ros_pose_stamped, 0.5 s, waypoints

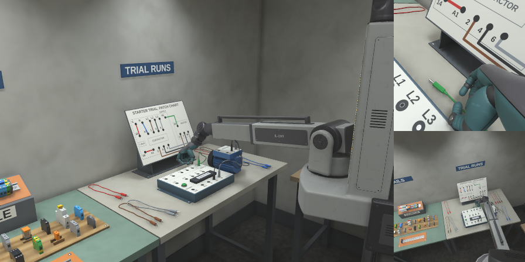R 781 -231 36, -14 28 -95, 99 3 -14, 1, tips 18 33 104, 19 62 104, 7 36 87, -9 31 78, -18 33 71. Base. Camera 34 1213 667, 41 -88 -26, -91 -42 -1
pose: {position: {x: 0.7813, y: -0.2310, z: 0.0362}, orientation: {x: -0.696, y: -0.700, z: -0.050, w: 0.149}}
gripper: {position: 0.0010}
thumb: {thumb_x: 0.0177, thumb_y: 0.0332, thumb_z: 0.1044}
index: {index_x: 0.0186, index_y: 0.0625, index_z: 0.1043}
middle: {middle_x: 0.0065, middle_y: 0.0360, middle_z: 0.0870}
ring: {ring_x: -0.0086, ring_y: 0.0314, ring_z: 0.0785}
little: {little_x: -0.0185, little_y: 0.0326, little_z: 0.0707}
base: {forward: 0.0000, left: 0.0000, turn_left: 0.000}

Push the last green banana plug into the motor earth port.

pose: {position: {x: 0.7949, y: -0.2104, z: 0.0181}, orientation: {x: -0.696, y: -0.700, z: -0.050, w: 0.149}}
gripper: {position: 0.0014}
thumb: {thumb_x: 0.0178, thumb_y: 0.0324, thumb_z: 0.1044}
index: {index_x: 0.0185, index_y: 0.0623, index_z: 0.1044}
middle: {middle_x: 0.0065, middle_y: 0.0359, middle_z: 0.0863}
ring: {ring_x: -0.0083, ring_y: 0.0313, ring_z: 0.0782}
little: {little_x: -0.0174, little_y: 0.0325, little_z: 0.0703}
base: {forward: -0.0002, left: 0.0001, turn_left: 0.000}
